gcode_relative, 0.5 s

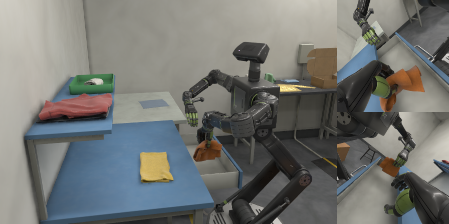R 299 -242 882, -1 35 -94, 1 94 35, 56, tips 15 11 124, 21 83 125, 4 83 125, -13 83 121, -28 86 109. L 295 64 875, 0 3 -100, 0 100 3, 13, tips 16 -36 123, 21 -65 125, 4 -64 125, -13 -61 122, -27 -63 110. Base. Camera 725 1529 1574, -13 -94 -31, -99 15 -1

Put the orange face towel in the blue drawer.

T1 G91 G1 X0.0 Y0.0 Z0.0 A0.0 B0.0 C0.0 S56.5
T2 G91 G1 X0.3 Y41.7 Z-18.2 A5.1 B-0.3 C0.0 S0.2
